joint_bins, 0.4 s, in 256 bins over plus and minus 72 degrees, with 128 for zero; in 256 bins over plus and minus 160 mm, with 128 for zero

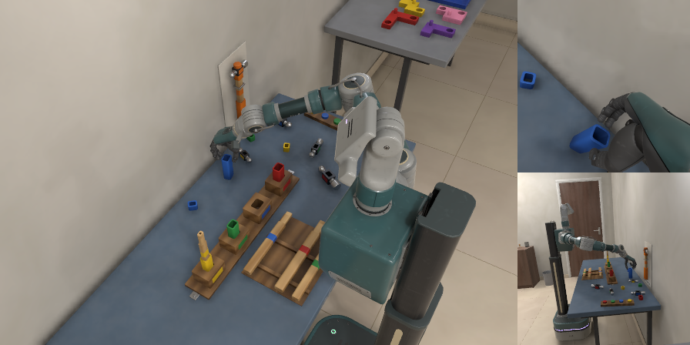R joints 82 53 -100 88 -117 41 -143, 643 -227 99, 1 0 -100, 98 20 1, 41, tips 15 18 124, 24 75 125, 6 75 125, -10 40 66, -21 39 60. Torso joints 617. Base. Camera -130 646 1304, 39 -54 -74, -83 -55 -4

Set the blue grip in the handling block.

126 127 128 126 126 126 129 89 129 132 128 128 125 128 128 125 128 128 128 128 128 128 128 128 128 128 128
